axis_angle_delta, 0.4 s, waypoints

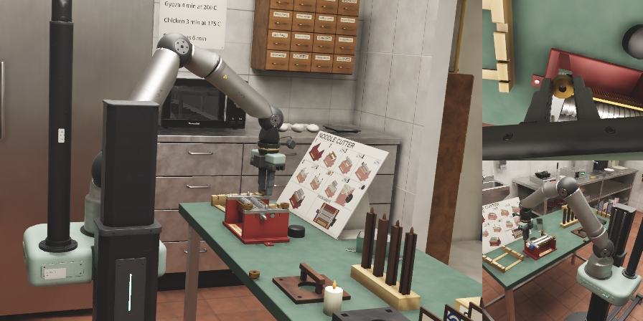R 165 -494 961, 0 0 -100, -96 -29 0, 23. Camera -1562 329 1407, 90 -38 -18, -38 -92 7

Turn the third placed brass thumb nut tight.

position: -0.1 0.0 0.0; rotation: 0.00 0.00 1.00 7.2; gripper: 3.5
